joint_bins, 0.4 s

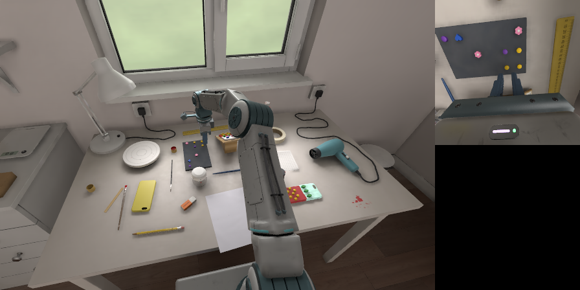R joints 8 58 28 60 -25 67 108, 724 54 797, 0 0 -100, 100 0 0, 17. Torso joints 403. Base. Head -11 42. Camera 5 134 1421, 72 -14 -67, -20 -98 0

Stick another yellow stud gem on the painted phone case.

125 133 126 129 127 122 131 40 128 128 128 128 128 128
